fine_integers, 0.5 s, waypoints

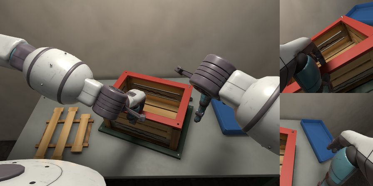R 667 -250 262, 0 0 -100, 86 -50 0, 119, tips 22 -14 152, 30 129 154, 6 130 155. L 614 17 173, 9 0 -100, -100 2 -9, 12, tips 24 -35 132, 26 -81 136, 9 -54 83. Base. Camera 191 -175 764, 65 28 -71, 36 -93 -3
66667,-24952,26157,-27193,-15657,-6,11900,2164,-1377,15183,2996,12913,15376,578,13010,15489,61357,1715,17344,-21532,21935,-1025,1214,2442,-3485,13216,2604,-8072,13647,884,-5405,8289,0,0,0

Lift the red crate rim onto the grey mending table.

66661,-24954,26158,-27195,-15657,-6,11900,2155,-1395,15231,2943,12978,15317,570,13035,15486,61389,1706,20071,-21452,21835,-1245,0,2565,-4629,12864,2881,-6628,12880,885,-5610,7820,-5,1,0
